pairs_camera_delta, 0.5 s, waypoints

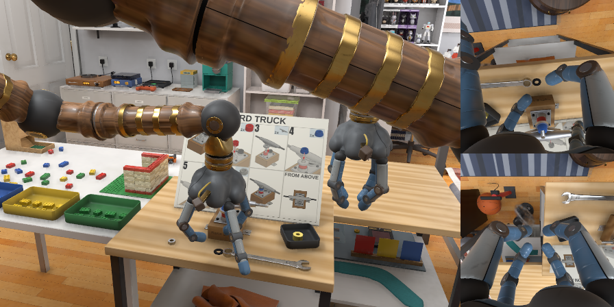R 276 100 879, -2 94 33, -52 -29 80, 36, tips 0 -27 179, 28 0 179, 0 28 179, -28 0 178. L -34 191 904, -5 92 39, -89 13 -43, 43, tips 0 33 164, 141 0 162, 0 -29 162, -142 0 161. Base. Camera 543, 2 -94 -34

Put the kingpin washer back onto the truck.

R: position x=+0 y=+0 z=+0 rotation rx=-0.1 ry=+0.6 rz=+0.4 grip=+1 thumb thumb_x=+0 thumb_y=+0 thumb_z=+0 index index_x=-1 index_y=+0 index_z=+0 middle middle_x=+0 middle_y=+1 middle_z=+0 ring ring_x=+0 ring_y=+0 ring_z=+0 | L: position x=+3 y=+8 z=+13 rotation rx=-0.6 ry=-0.3 rz=-0.6 grip=-4 thumb thumb_x=+0 thumb_y=-2 thumb_z=-2 index index_x=+5 index_y=+0 index_z=-4 middle middle_x=+0 middle_y=+2 middle_z=-1 ring ring_x=-4 ring_y=+0 ring_z=-3 | base forward=+0 left=+0 turn_left=+0.0
